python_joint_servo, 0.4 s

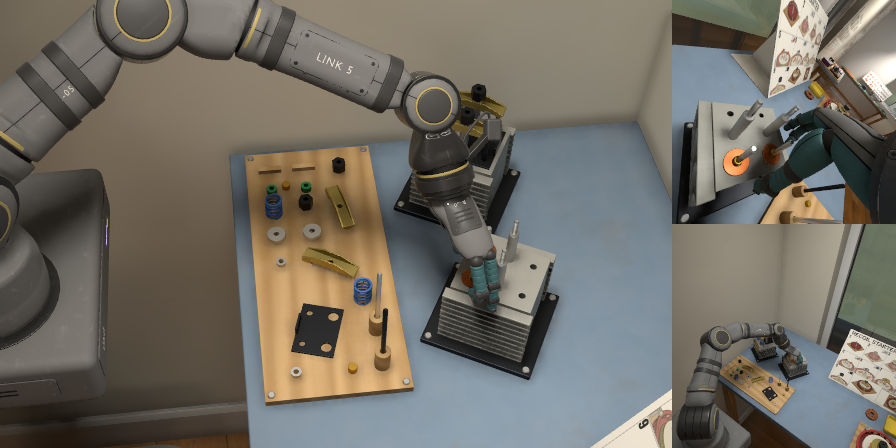R joints -40 62 -51 74 8 52 87, 601 -11 103, 8 2 -100, 20 -98 0, 65, tips 13 -4 104, 17 86 104, 4 62 102. Torso joints 580. Base. Camera 355 -720 1071, 8 64 -77, 99 -12 0
arm.servo_j([-0.698, 1.086, -0.887, 1.284, 0.140, 0.903, 1.525])
arm.gripper.move(0.065)
arm.move_thumb(0.013, -0.004, 0.104)
arm.move_index(0.017, 0.086, 0.104)
arm.move_middle(0.004, 0.062, 0.102)
torso.move(0.580)
base.move(0.000, 0.000, 0.000)

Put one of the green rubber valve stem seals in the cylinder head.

arm.gripper.move(0.081)
arm.move_thumb(0.013, -0.011, 0.104)
arm.move_index(0.020, 0.089, 0.104)
arm.move_middle(0.005, 0.090, 0.106)
